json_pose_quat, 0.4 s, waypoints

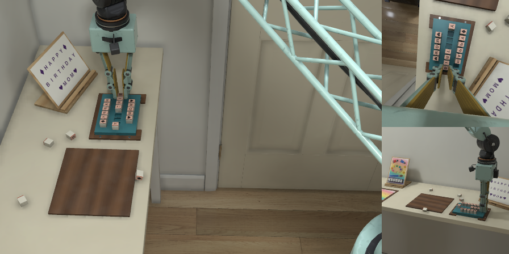R 627 -741 44, 0 0 -100, 100 0 0, 17. Base. Camera 406 424 1035, 1 -71 -70, -100 -2 1
{"arm": {"position": [0.627, -0.741, 0.044], "rotation": [0.000, 0.706, 0.708, 0.000], "gripper": 0.017}, "base": [0.000, 0.000, 0.000]}

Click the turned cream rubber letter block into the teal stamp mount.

{"arm": {"rotation": [0.001, 0.706, 0.709, 0.000], "gripper": 0.032}}
